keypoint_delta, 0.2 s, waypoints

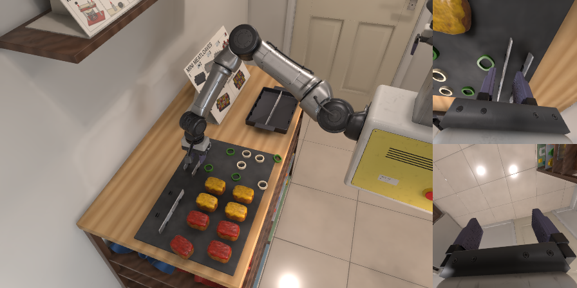R 801 692 1138, 0 100 0, -88 0 47, 94. L -118 925 836, 0 100 0, -93 0 38, 34. Base. Camera 992, -3 72 70, 100 5 0

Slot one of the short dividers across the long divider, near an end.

R500500500 L500513500518500493482500507 B500500500
